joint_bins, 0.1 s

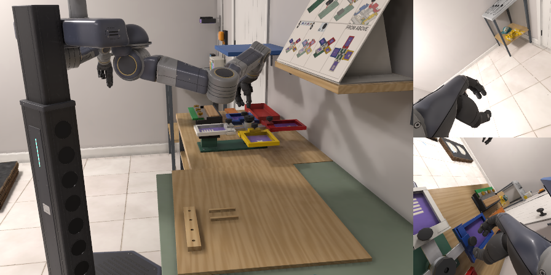R joints 59 79 -73 71 101 -81 -66, 547 -312 148, 12 -8 -99, 30 95 -4, 34, tips 15 23 125, 23 71 126, 6 71 126, -10 40 66, -21 39 60. L joints 78 72 -72 97 40 -93 61, 467 492 154, -1 0 -100, -58 -82 1, 34, tips 15 -22 124, 24 -71 125, 6 -71 125, -10 -41 66, -21 -39 60. Torso joints 535. Base. Camera -732 -1259 517, 71 64 -31, 67 -75 -2

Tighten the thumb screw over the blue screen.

122 128 129 116 133 120 120 89 128 128 128 128 128 128 128 128 128 128 128 128 128 128 128 128 128 128 128 128 128 128 91 128 128 128 128 128 128 128 128 128 128 128 128 128 128 128 128 128 128 128
